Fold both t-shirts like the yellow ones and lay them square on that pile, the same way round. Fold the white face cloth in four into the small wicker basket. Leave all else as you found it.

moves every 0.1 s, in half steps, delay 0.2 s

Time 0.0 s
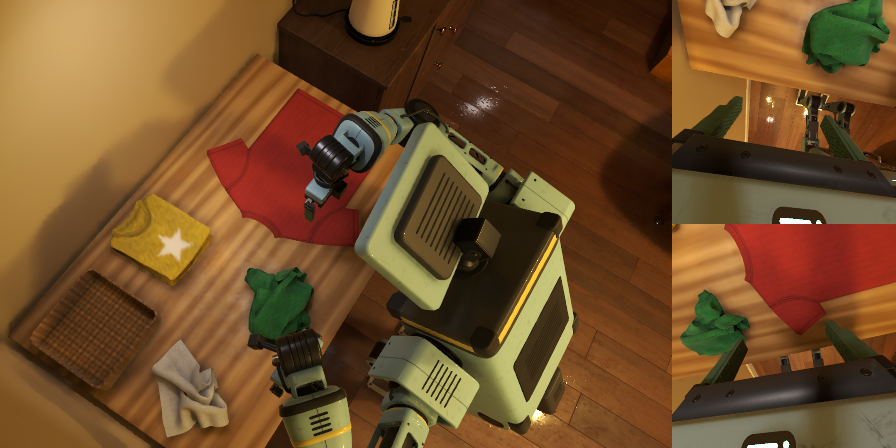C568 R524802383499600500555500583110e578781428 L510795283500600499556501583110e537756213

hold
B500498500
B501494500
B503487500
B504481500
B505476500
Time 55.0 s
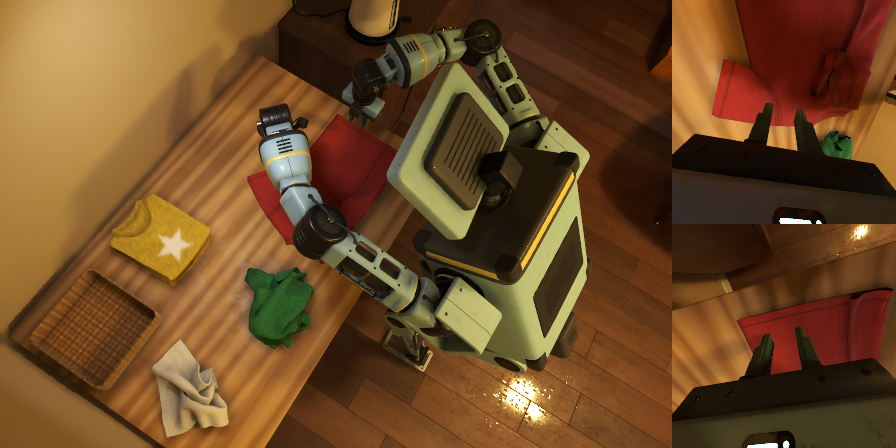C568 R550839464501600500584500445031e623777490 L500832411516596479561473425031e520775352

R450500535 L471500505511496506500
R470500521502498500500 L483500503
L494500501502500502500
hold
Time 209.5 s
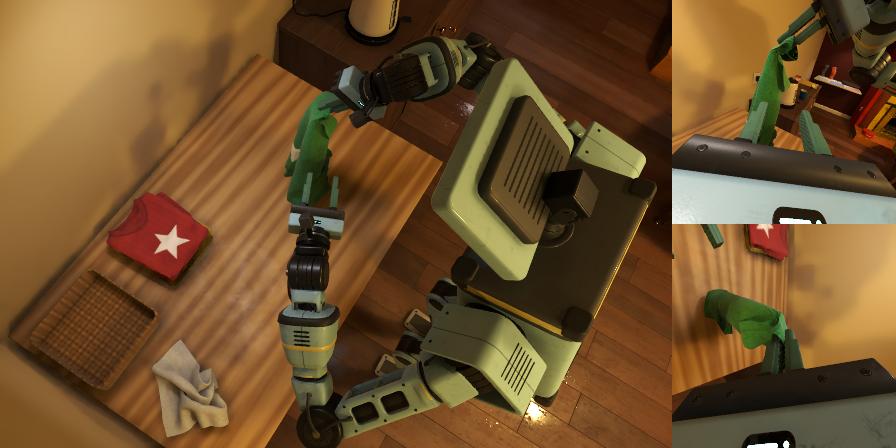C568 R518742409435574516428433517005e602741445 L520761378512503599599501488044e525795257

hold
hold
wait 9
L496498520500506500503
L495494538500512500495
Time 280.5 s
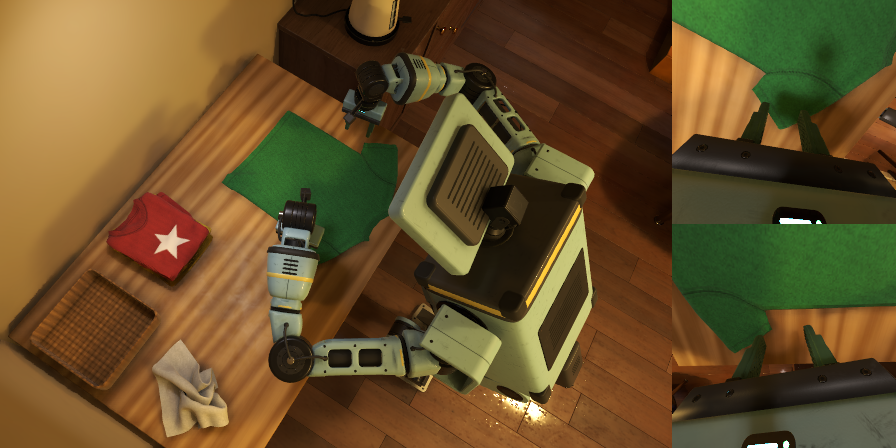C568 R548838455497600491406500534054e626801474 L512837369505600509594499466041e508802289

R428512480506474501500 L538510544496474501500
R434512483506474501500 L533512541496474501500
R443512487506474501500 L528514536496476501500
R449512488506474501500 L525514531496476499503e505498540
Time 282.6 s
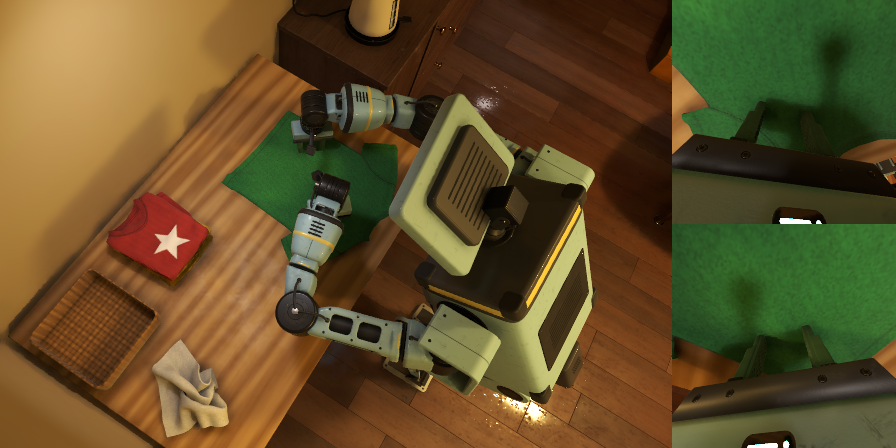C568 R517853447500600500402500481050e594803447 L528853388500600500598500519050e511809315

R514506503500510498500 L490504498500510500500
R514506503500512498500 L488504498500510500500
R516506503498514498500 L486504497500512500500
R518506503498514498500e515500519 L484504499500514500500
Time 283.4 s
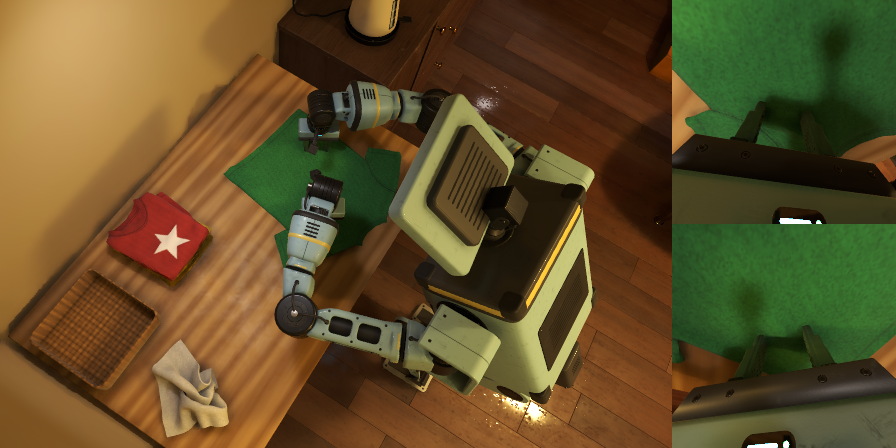C568 R521853448499600500400499497051e598803452 L524853388500600500600500503050e510809313

R522506500500520498500 L478504500500518500500
R524506501498520498500 L477504502500520502500
R525506499498520498500 L477504502500522502500
R525508497500522498500 L477504504500522500500e498490498
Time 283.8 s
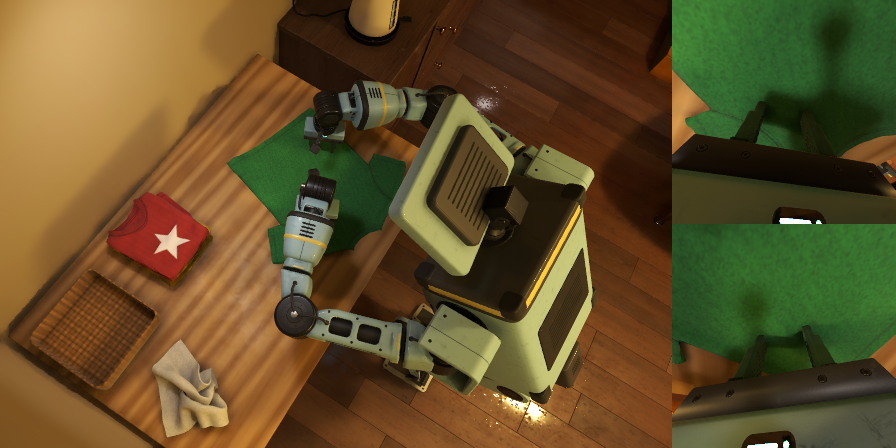C568 R526853448499600501401499511051e602805456 L520853388500600500599500489050e510809313

R527508495500524498500 L475504505500522500500
R529506495500524498500 L475504505500524500500
R527506495498524498500 L476504508498526500500
R528508493498524498500 L476504510500524502500
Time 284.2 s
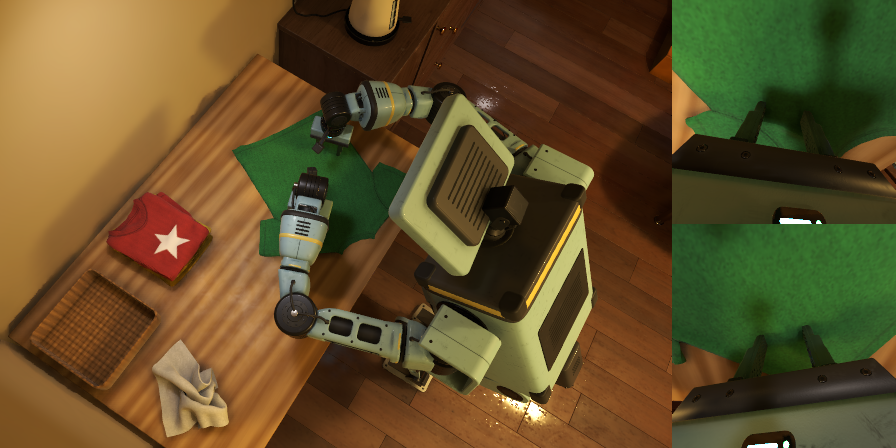C568 R531853447499600500404499527050e606806460 L515853389500600500596500473050e510807313

R528508491500524498500 L476504510500524502500
R529508489500526498500 L476504510500526500500
R527508489498526498500 L475504512500526500500
R527508487498526498500e514504511 L477504514500526500500
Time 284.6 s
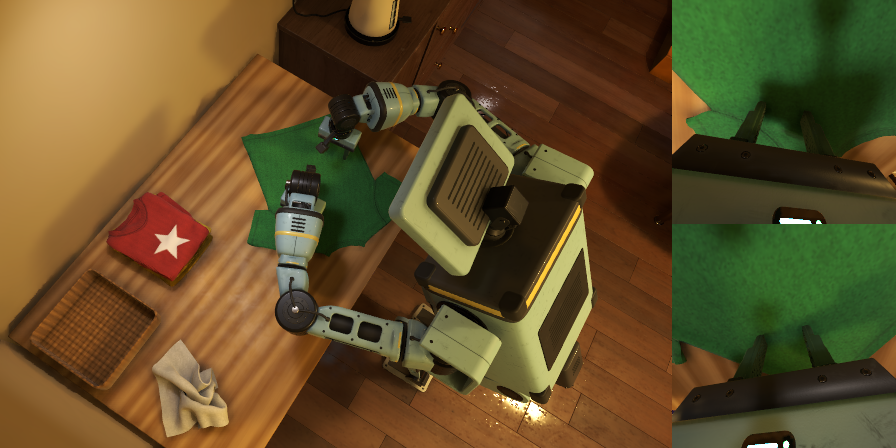C568 R537853445499600501410499544050e611808464 L511853391500600500590500456050e510806315

R527508485500526498500e516502511 L477504516500526502500
R527508485500526498500 L478504518500526502500
R525508484498526498500 L478504518500526500500
R523508484498526498500 L480506519500526500500
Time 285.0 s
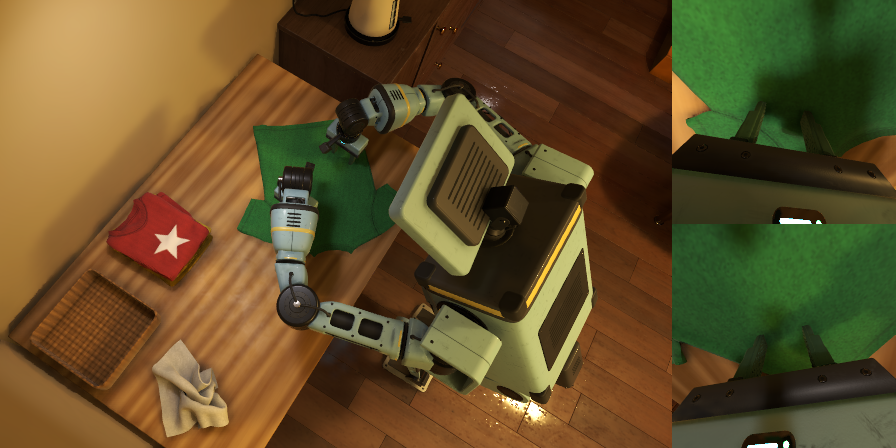C568 R542853442499600501420499560050e614808466 L506853394500600500580500440050e511805318

R522508482500526498500 L482506519500526500500
R522508480500524498500 L482506519500526500500
R520508479498524498500 L484506519500524500500
R518508481498524498500 L484506519500524500500
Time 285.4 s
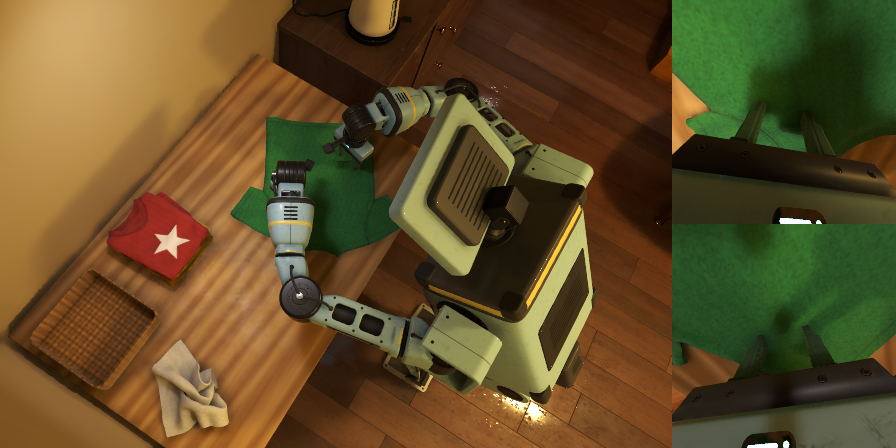C568 R546853438499600501433499574050e617810467 L502853398500600500567500426050e512804322

R518508481500524498500 L486506522500524500500
R518508481500522498500 L488506522500522502500
R516508481500522500500 L488506520500522502500
R514508480498522500500 L490506519500522500500
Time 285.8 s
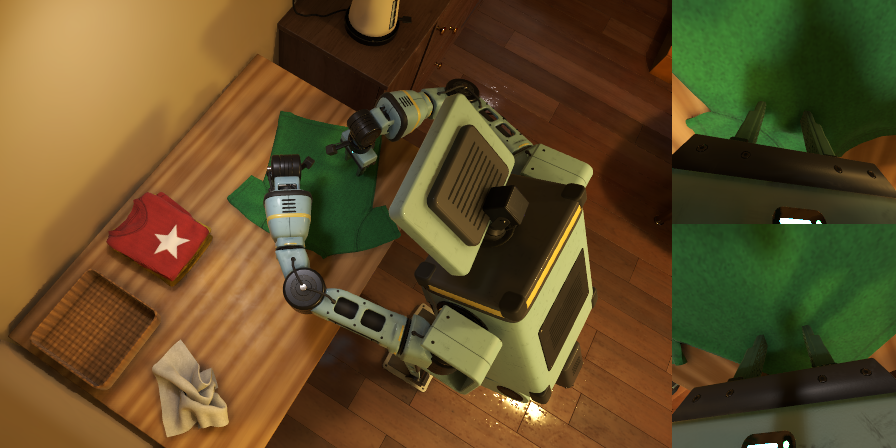C568 R550853434500600501447499585050e618811468 L499853402501600500554500416050e514804327

R512508480498520498500 L490506519500520500500
R510508481500518498500 L492506519500520500500
R510508481500516498500 L492506519500518500500
R509508483500516498500 L495506517500516500500
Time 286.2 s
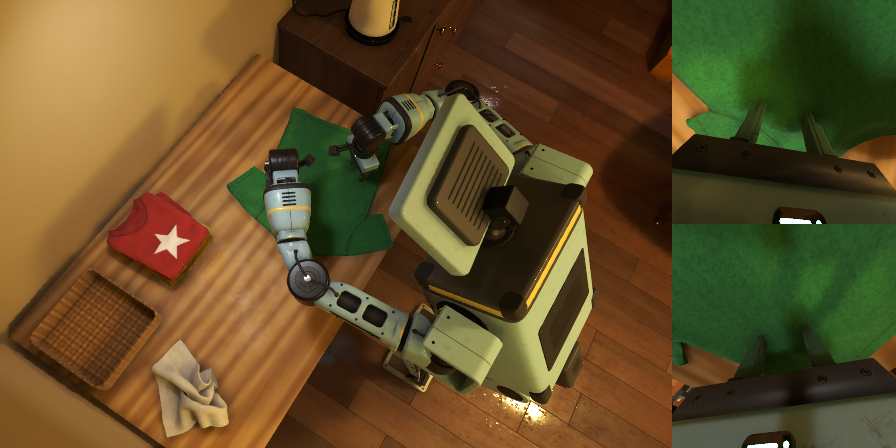C568 R552853430500600500460500592050e618812468 L497853406500600500540500408050e516803332

R507508483500516500500 L495506517500516500500
R507508485500514500500e498500500 L497506516500516500500
R507508487498514498500e498492502 L497506516500514500500
R507508487498512498500e500490502 L497506514500512500500
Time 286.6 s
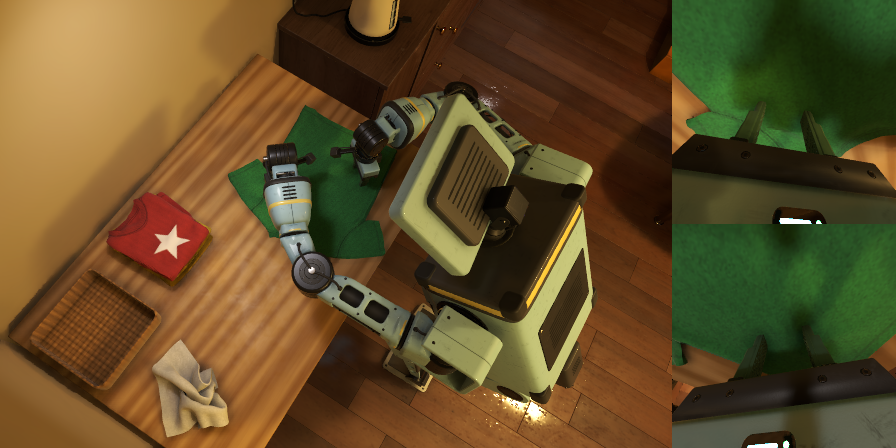C568 R553853427499600500471499596050e618813467 L496853409500600500529500404050e519802336

R504506489500510500500e498490500 L498506512500510500500
R504508491500508500500e496490499 L498506510500510500500
R503508494500506498500 L498506508
L499506504
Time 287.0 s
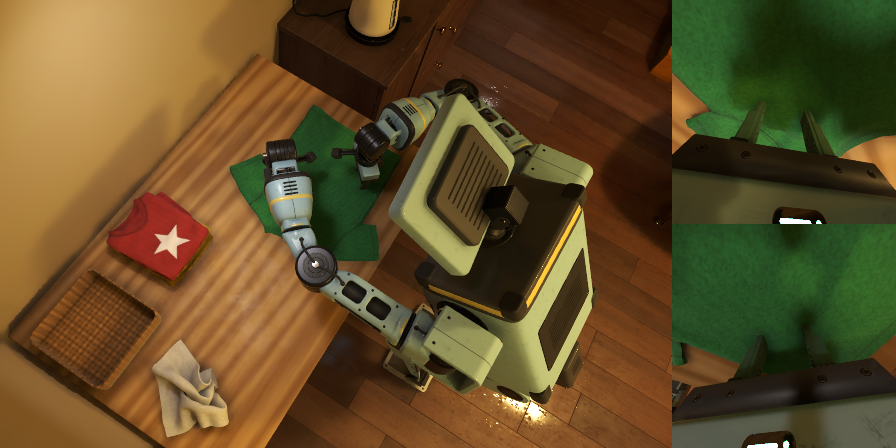C568 R554853424499600500479500598050e618811468 L496853412500600500521500402050e521802339

R500508498
hold
R500506498 L500504500
R500494500 L500494502
R500482500500500500500 L500482502
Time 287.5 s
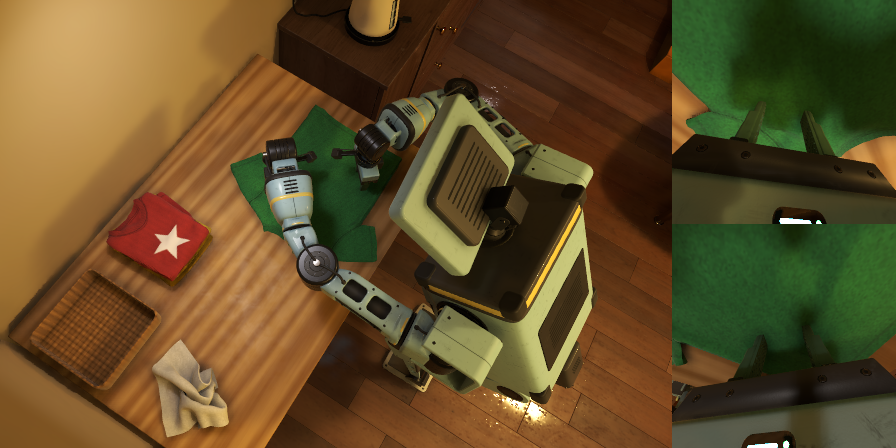C568 R554853424500600500481500598050e617810468 L496853412500600500519500402050e521802340

R500472500 L500470500
R502468500 L500466500
R500468500e497468504 L500468500
R500472500500500500503e499458506 L504472499e498480498
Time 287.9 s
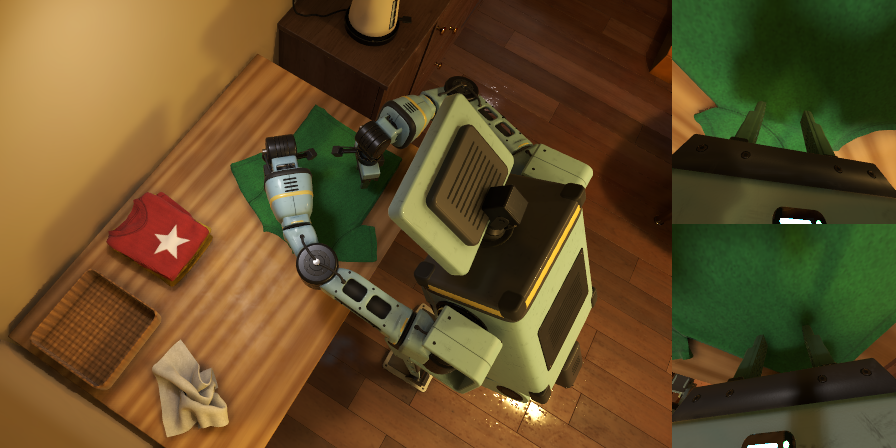C568 R554849424500600500481500598050e617808468 L496849412500600500519500402050e521800340

R507482505500496500500e507472507 L520482490500494500500e488488479
R517494509500492500495 L537494477500486500503
R520500512500490500500 L544500470500482500500
R520500512500488500496 L549500467502480500497
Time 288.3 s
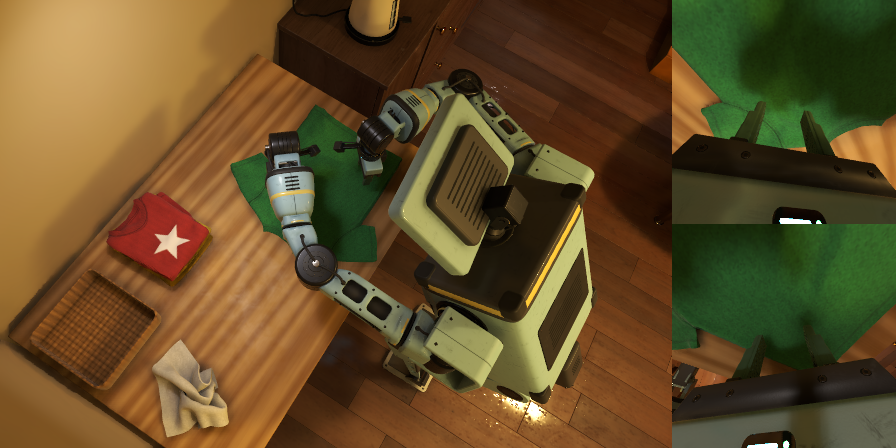C568 R556844425500600500479500598053e617802469 L499844411500600500522500402050e520797339

R525500517500486500500 L565500459502476500500
R531500520502482500500 L581500450500470500494e478508445
R535500521502480500500 L587500447500466500500
R533500521502482500497 L583500449500464500500
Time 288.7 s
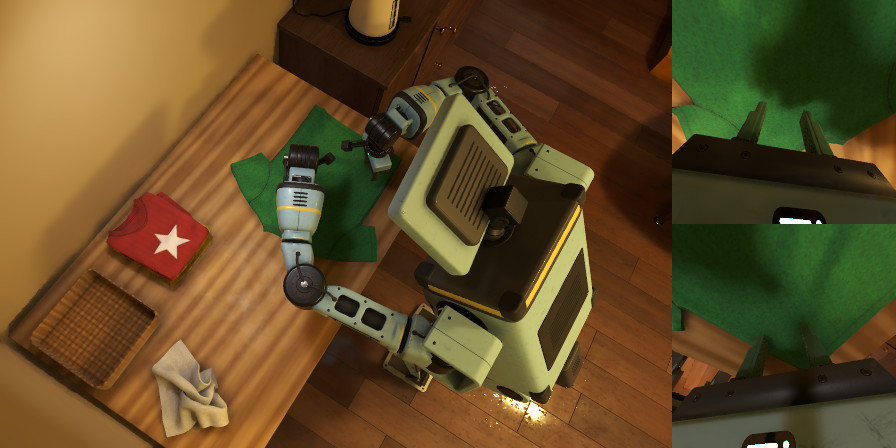C568 R561844428499600501470499595047e622802472 L511844402499600501538501408046e514799328

R531502520500482500500 L578500452500464500500
R529502518500480500500 L576500453500466500500
R529500518502480500500 L573500457502466500500e494504477
R527500517502480500497 L569500458502466500496e497500485
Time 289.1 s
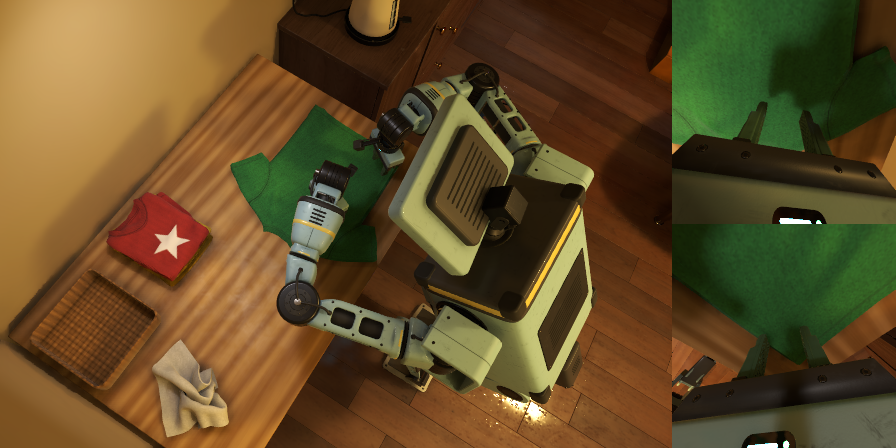C568 R568844432499600502456498590044e630802475 L528844391497600501561503421046e511801319

R526500515500480500500 L562500461500466500500
R524502513500480500500 L558502464500464500496
R520502514502480500500 L555502468500464500500e500494500
R518502512502480502497 L551502469500466500500e498474500
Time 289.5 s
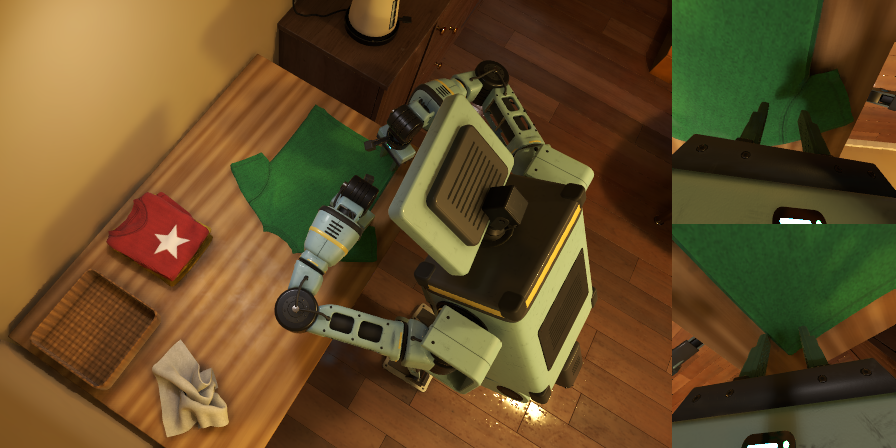C568 R574844435498600502443497582041e636802478 L543844382496600502579504439041e510802315

R516500511500482502500 L544500472500466500500e500476502
R517500509500482500500 L539500475500466500497e501490504
R513502509502480500500 L534500480500466500507
R511504508502480500497 L530502481502466500500
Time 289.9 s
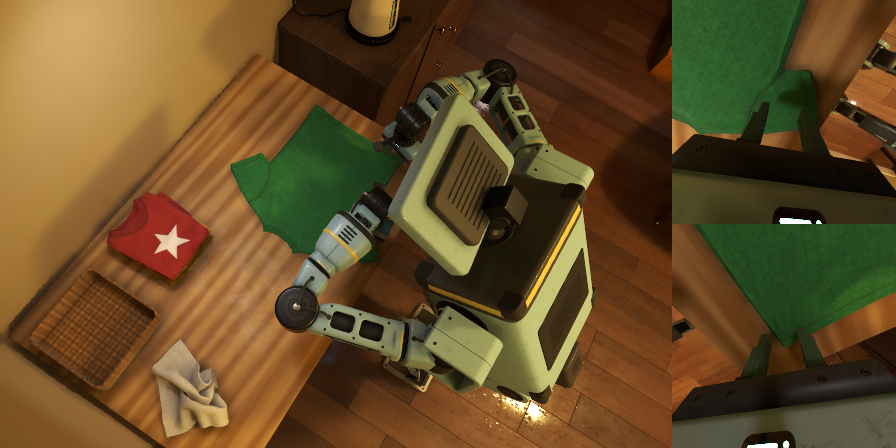C568 R578844438496600503432495573038e642802479 L553844375495600501592505461038e510799315

R509502506502480500507 L525502484502466500500
R507500503502480500500 L518502489500466500497
R506502503500480500500 L512502492500466500507
R504504503500482502500 L507504495502468500500
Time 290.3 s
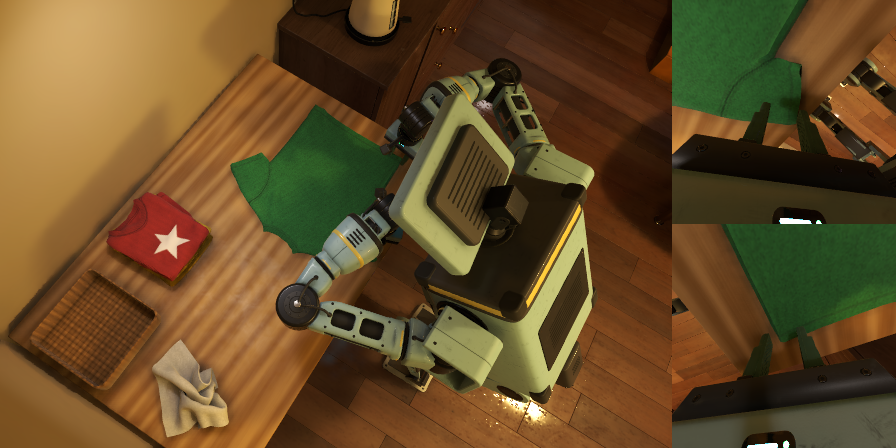C568 R580845439495600504421494561035e646802480 L559845371494600500599506486038e510799316

R502510500500490502500 L504512499502480500500
R500518500500496500503 L502520500
R500530500 L500528500
R500534500500500500495 L500532500
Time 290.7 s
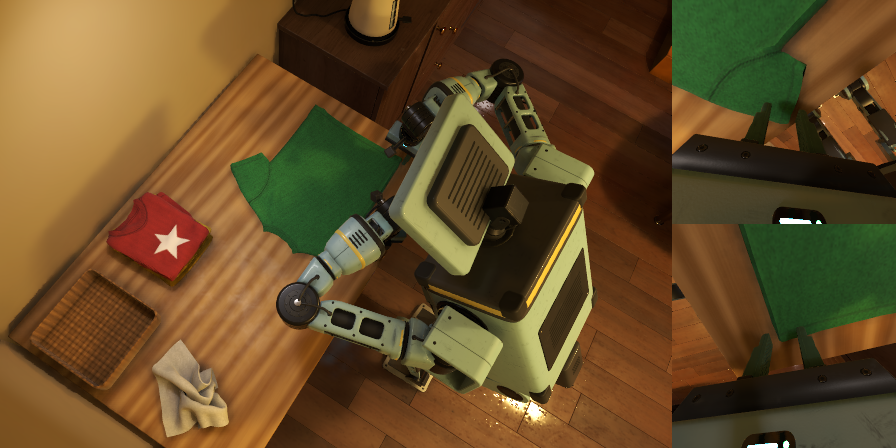C568 R581846439494600503415493553038e648803480 L560846371493600500600507505035e510800317

R500530500 L500530500
R500524500 L500524500
R500512500 L500512500
hold
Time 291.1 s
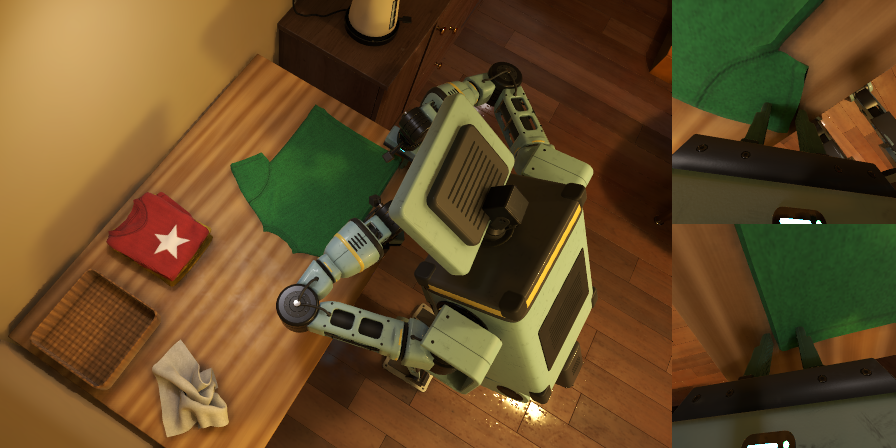C568 R581853439494600503415493553033e648806480 L560853371493600500600507505035e511804317

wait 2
R500504502500500500495 L498500500500500500493
R498504502500500500491 L496502501500500500490
R495504503 L494502501
R495504503502500500485e498494502 L494502501500500500493
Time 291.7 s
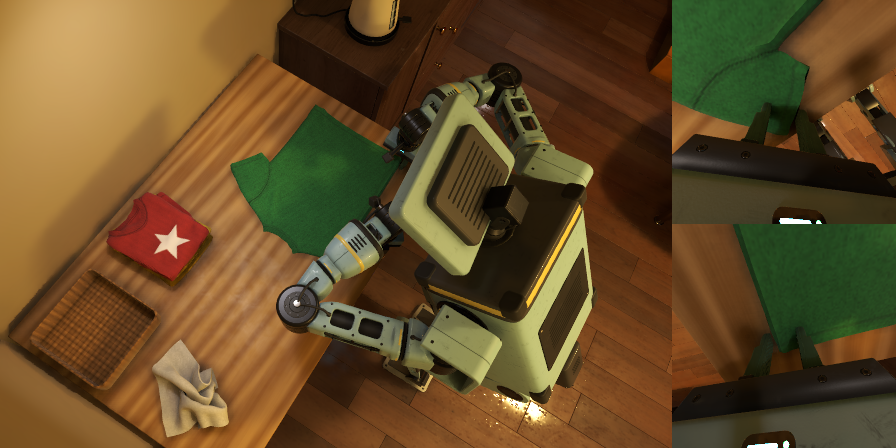C568 R581853439494600503415493553033e648806480 L560854370493600500600507505035e511805316

R493504505 L494500501e498492498
R495504503500500500490 L494500499500500500496
R497504504
R498504502500500498497 L496502499498500500495
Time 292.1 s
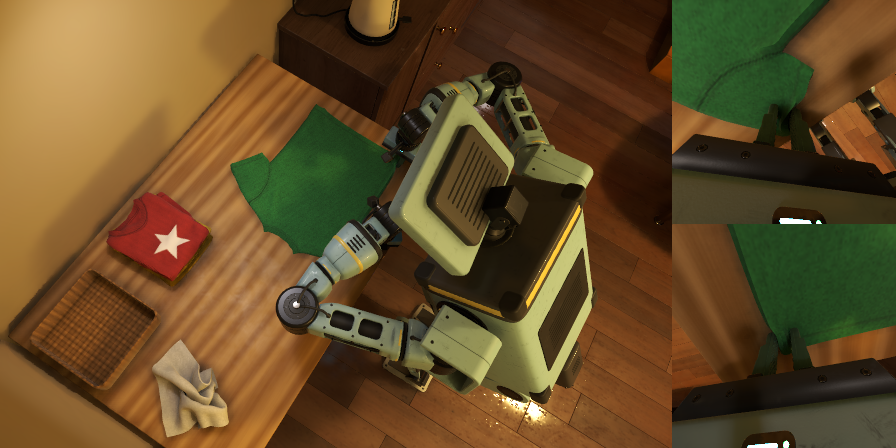C568 R580853440494600504415492553018e648806480 L559854371493600500600507505018e510804316

R498504502 L494502501
R498506502500500500497 L494502501500500500497
R495506503 L494500501
L496502499
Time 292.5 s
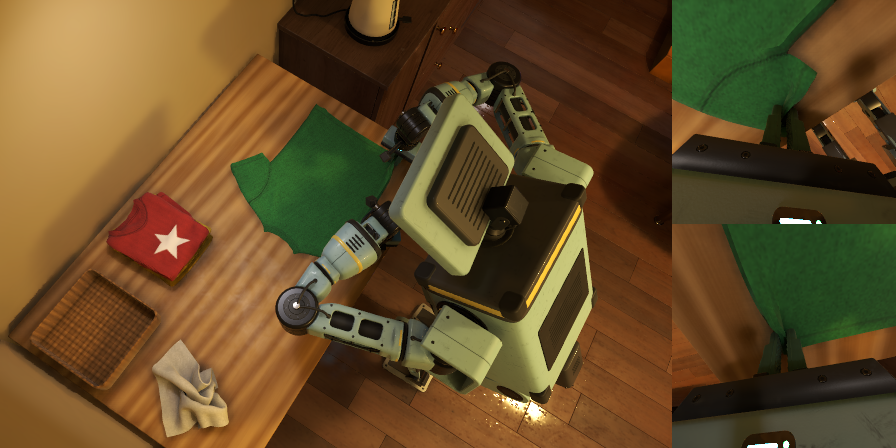C568 R579853440494600504415493552010e647806480 L558854370493600499600507505009e510804315

R495506503 L494502501
hold
R498506502 L496502501
hold
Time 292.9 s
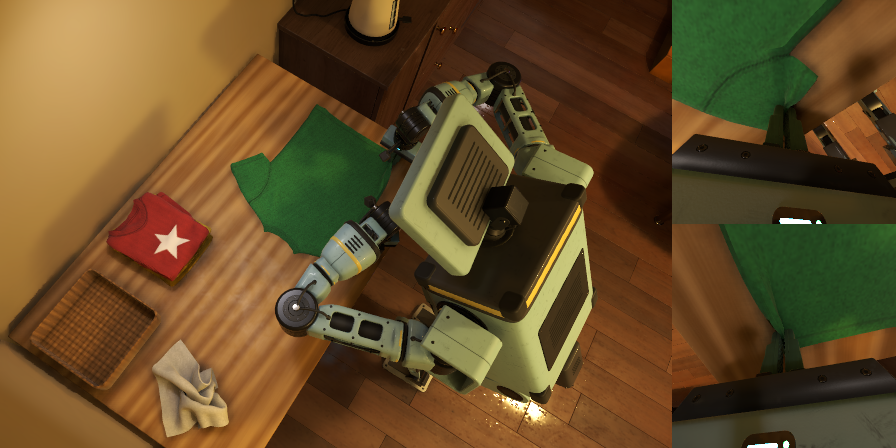C568 R578853441493600504415492552005e647806480 L557854370493600500600507505005e510804314

L498502500
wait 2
R498500502 L498492502500504500500
R498494502498500498500 L495482503500508500500
R498492502 L493476505500510500500
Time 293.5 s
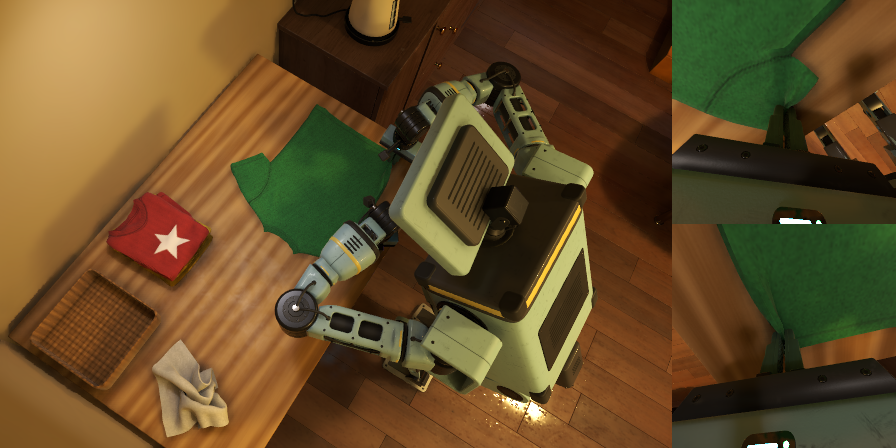C568 R578853441493600504415492552005e647806480 L557854370493600500600507505005e510804314

R498490502500500498495 L493474505500510498500
R497486504 L491472506498512498500
R495486503 L486472508498514498500
R493486503498502498500 L484470509500516498500
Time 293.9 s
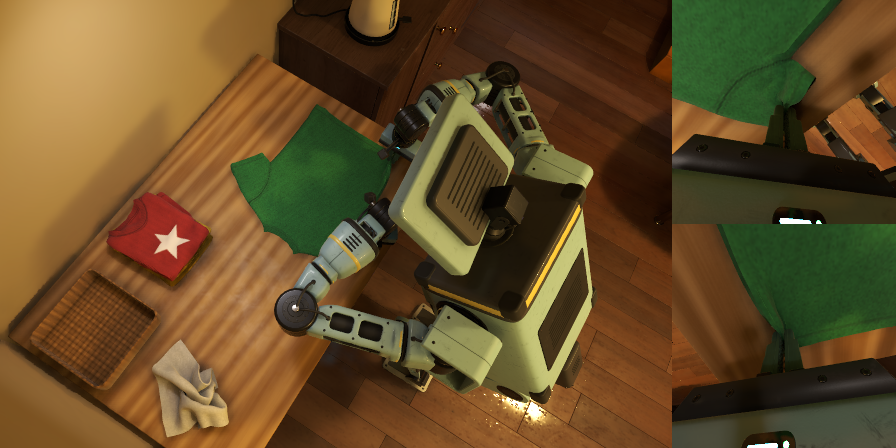C568 R577852441495600503415494552003e646805480 L556849371494600500600506498004e510801314

R493486503 L482468509500516498500
R491484504498500498500 L480466510498518500500
R491486504 L477466514498518500500
R491486506 L472468517500520498500
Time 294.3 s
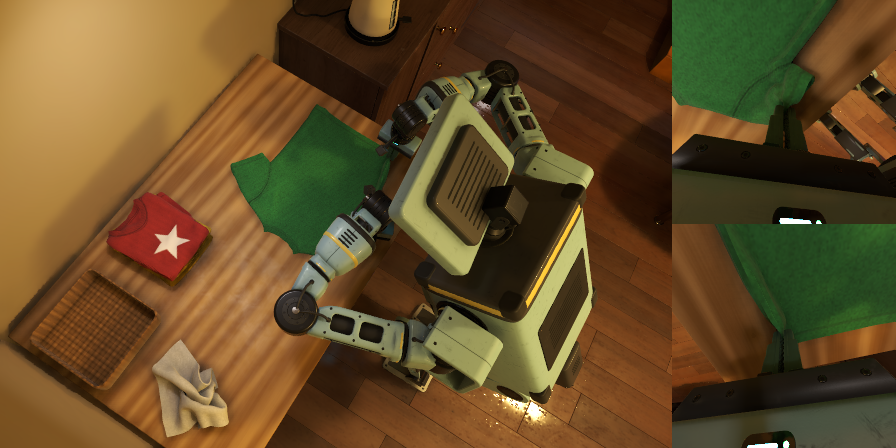C568 R576849442496600503415495553003e645804480 L552842373496600501599504487004e509798313

R489486506498500498500 L468468518500520498500
R486486508 L466470520498520498500
R486488508498500498500 L463474523498522498500e501482504
R486490510498500498500 L461478525500524498500e500472498
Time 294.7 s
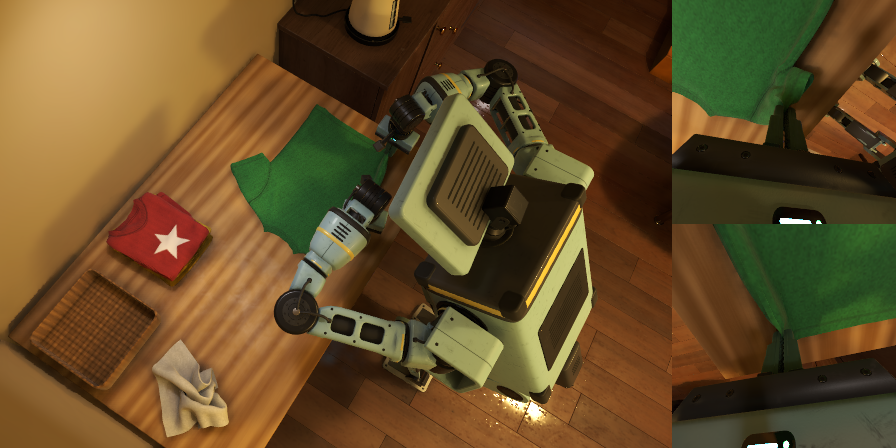C568 R574846443497600502415497553003e643802479 L547835376497600501596503472004e509794312

R484490509 L459480525500524498500e502468500
R484492509498500498500 L457484524498522498500e503480507
R484494511499500496500 L454490526498522498500e502492509
R484498511494500491500 L454496528498524491500
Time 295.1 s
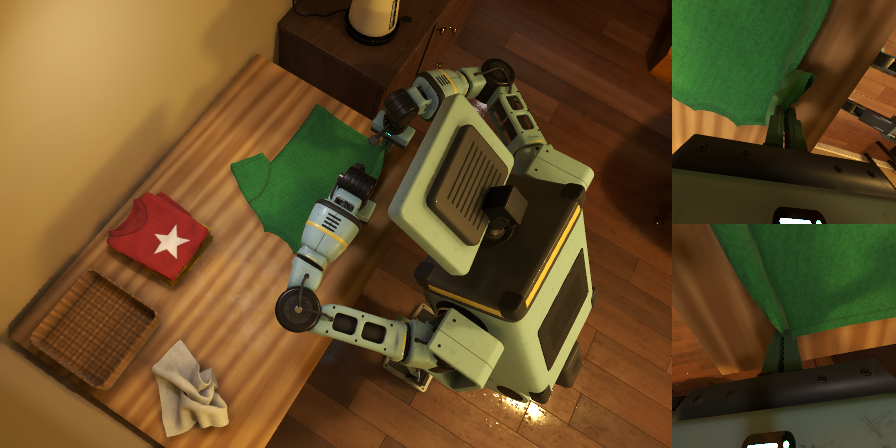C568 R571843445499600501415499553003e640801479 L538830382499600500590501456004e509789313

R484500509490500486500 L456500526494522487500
R489502504492500488500 L475502516496514489500
R496500501
L500500500500500500500
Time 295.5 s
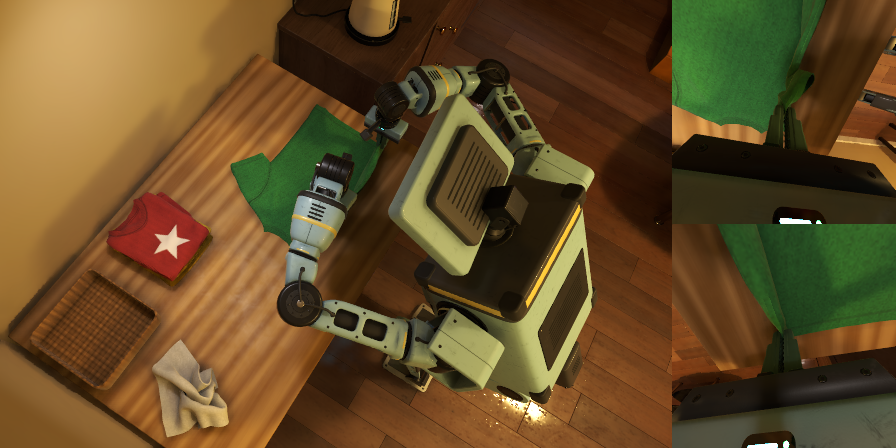C568 R568842448506600496415507552003e636801478 L529829388506600497581494442004e510789316

hold
L500500500
hold
hold
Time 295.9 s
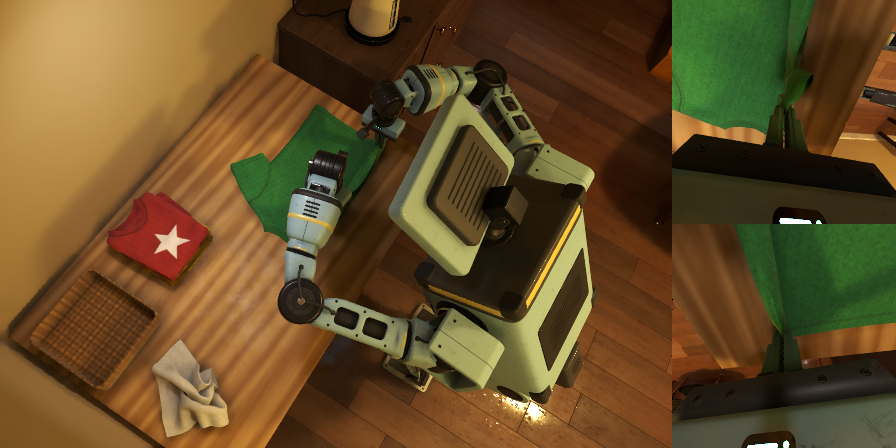C568 R567842448508600495415509552003e634801477 L528829388507600497580492440004e511789317

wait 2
R502500498 L500500498 B501500500
R503500496 L503500496 B502499500
R503500493 L503500493 B504498500
R506500491 L506500491 B505497500
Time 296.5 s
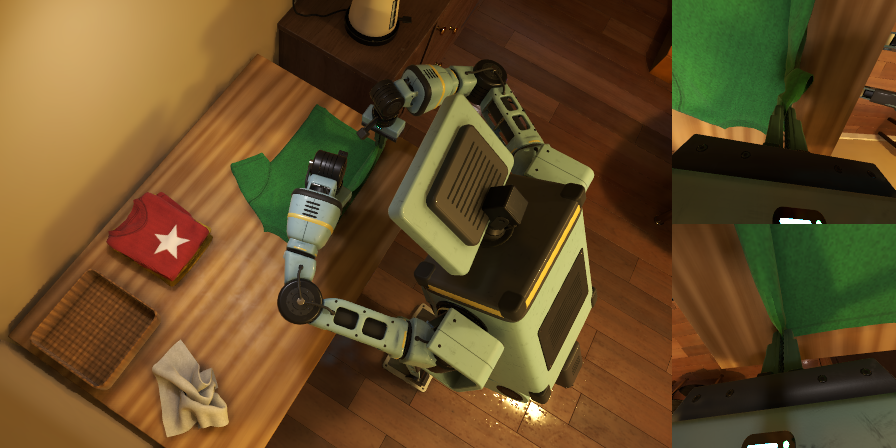C568 R567842448508600495415509552003e634801477 L528828388507600497580492440004e510789317

R507500487 L507500487 B507496500
R509500485 L509500485 B508496500
R509502483 L509500483 B509495501
R510502480 L510502480 B510495501
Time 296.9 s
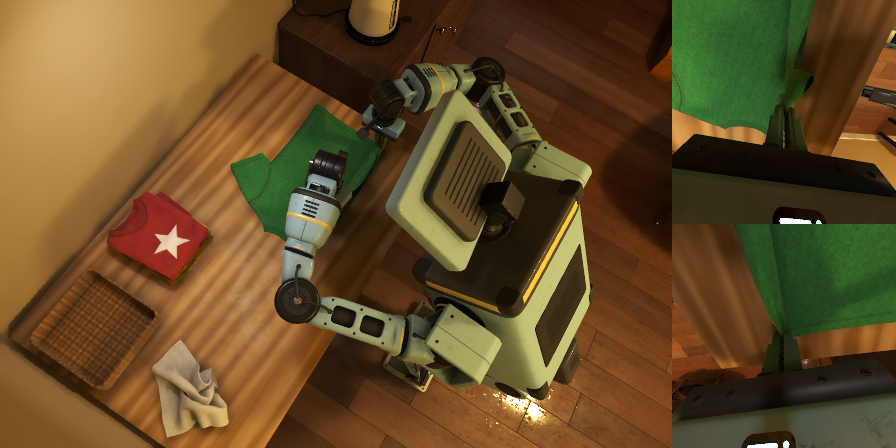C568 R567842448508600495415509552003e634801480 L528828388507600497580492440004e509790317

R512500478e500494500 L512500478 B511494500
R513500476500500498500 L513500476 B512493500
R515500476 L513500476 B512493500
R517500475 L513500474 B513493501
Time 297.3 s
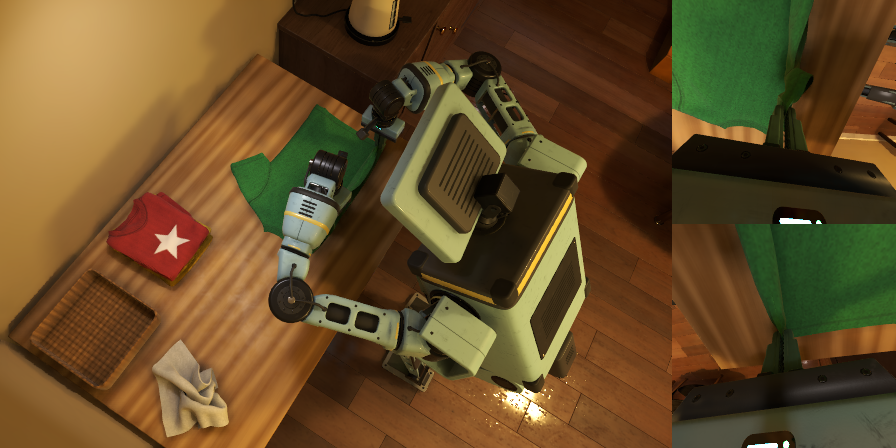C568 R567842448508600495415509552003e631801484 L528828388507600497580492440004e506790318

R516498470 L515500472 B514493500
R516500470 L515500472 B514492500
R515502472 L515500472 B514492500
R515500472 L518498471e498494477 B515492501
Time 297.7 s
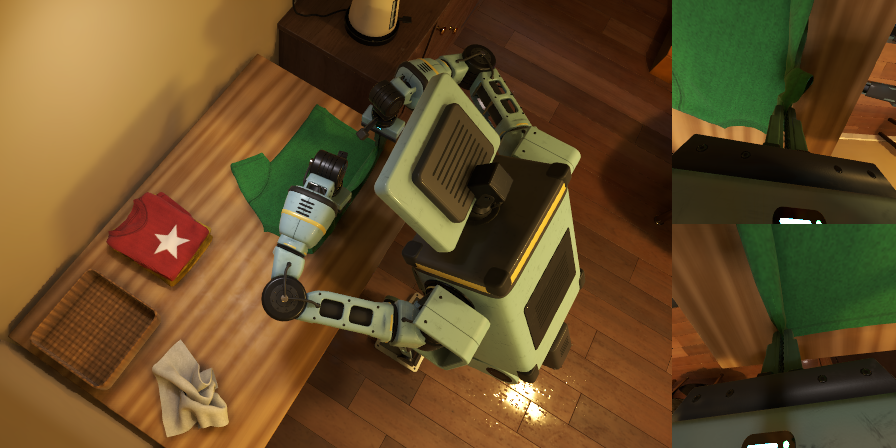C568 R567842447508600495415509552003e628801490 L528829388507600497580492440004e502790319

R516498470 L516500470e499490475 B515492501
R515500472 L513500472e499496475 B514492501
R515500472 L515500474 B513493500
R515500472 L515500474 B513493500
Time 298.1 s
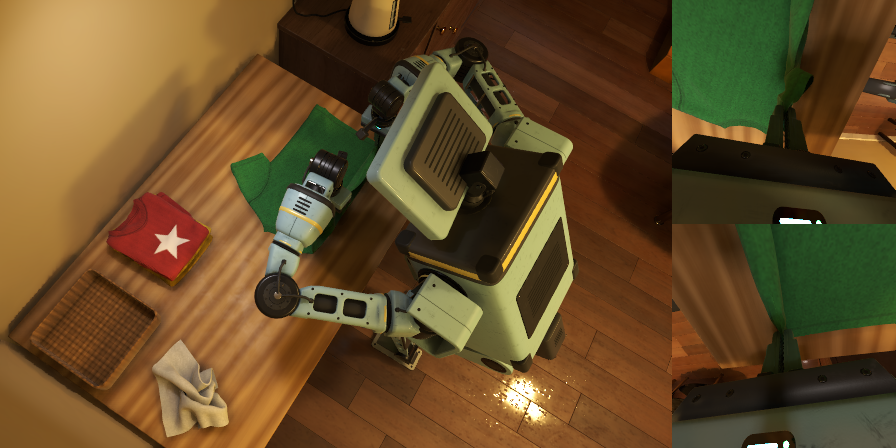C568 R567842448508600495415509552003e624802496 L528829388507600497580492441004e498790320

R513500474 L513500474 B513493500
R512500478 L512500478 B512493501
R512500480 L512500480 B511494501
R512500480 L512500480500502500500 B510495500
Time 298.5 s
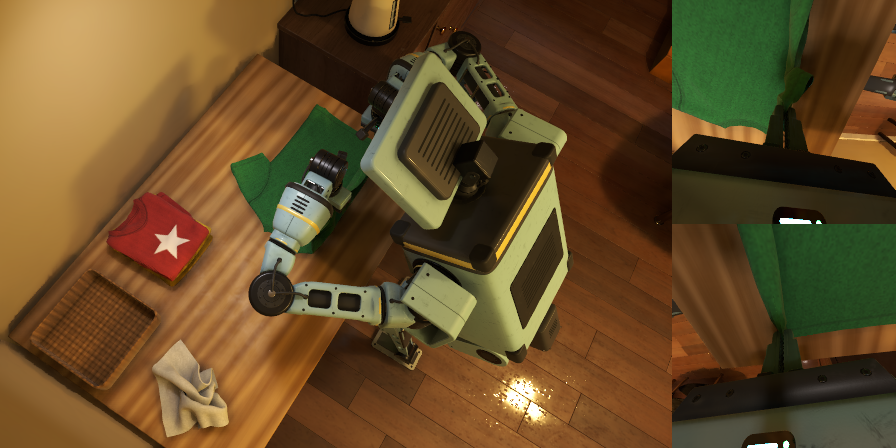C568 R567843448508600495415510552003e619802501 L528829388507600497580492441004e495790321

R510500481500502500500 L510500481 B509495500
R509500485 L507500485 B507496500
R508500489 L506498489 B506497500
R506498491 L506498491 B505497500
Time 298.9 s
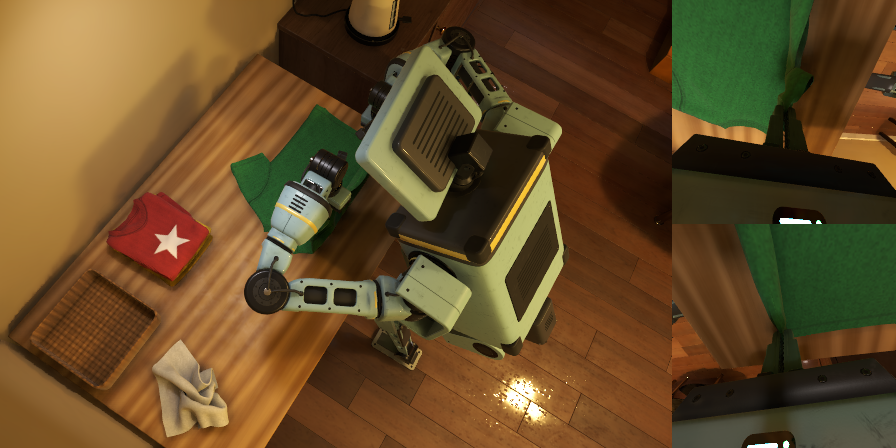C568 R567843448508600495415510553003e615802505 L528829388507600497580492440004e493790323

R503498493 L503500493
R501500496 B502499500
hold
hold
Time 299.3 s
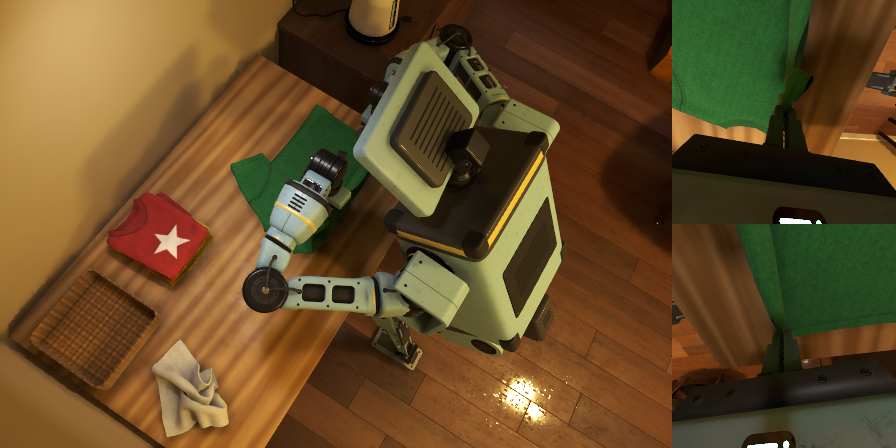C568 R567842448508600495416510553003e614802507 L528829388507600496580492440004e492790323

L500500500
hold
hold
hold
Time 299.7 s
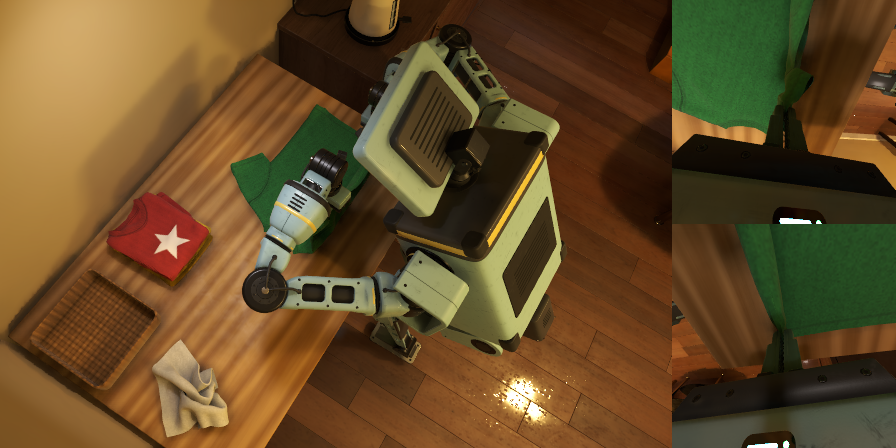C568 R567842448508600495416510553003e613802507 L528829388507600496580492440004e491790323

R495502503495500493500 L484506511497510493500
R491504506492500488500 L465512522494520487500
R488506510491500484500e493494497 L459518525493522484500
R488508510491500484500e492484498 L463520521493522484500e501504518
R486508508491500484500e489490496 L468522520493522484500e500494520
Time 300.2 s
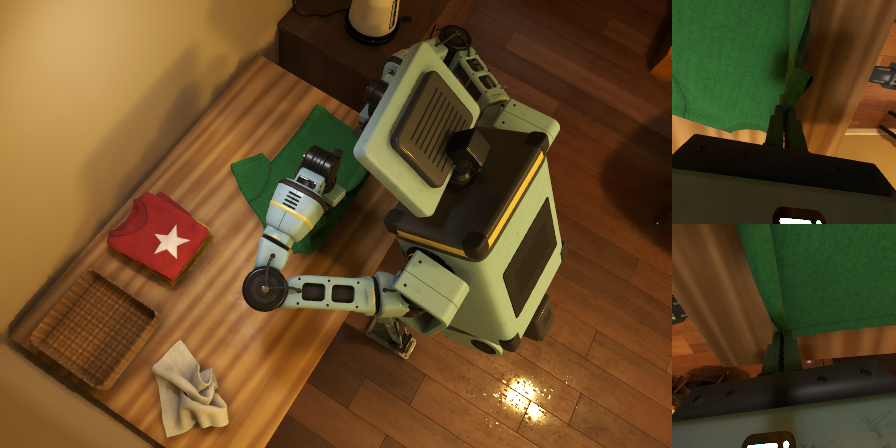C568 R566843448513599492416515552003e613803507 L524830391512599494575487435004e491792325

R489510506491500484500 L468524520494520487500e500502522
R489510506491500484500 L470526519494520487500e500512522
R491512506490500486500 L475528514494518487500e501506527
R493512505492500486500 L479526512494518489500e501496525
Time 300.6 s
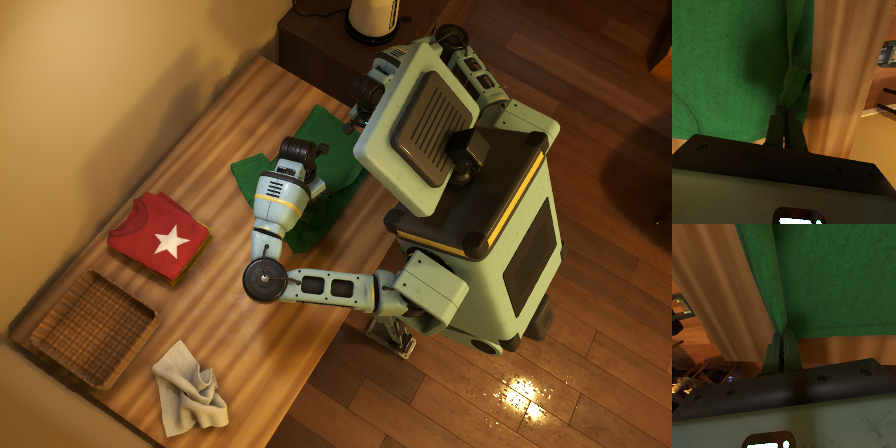C568 R563845450524596485419529550003e610802506 L517834395521597486561475425004e491793329

R495512503492500486500e489498494 L482526511496516489500e501502525
R493510503492500488500e491490496 L486526510496514489500e502510523
R493508503494500491500e491492496 L488526508496514491500e503504525
R498508502496500491500e491500494 L491522506496514491500e502498521
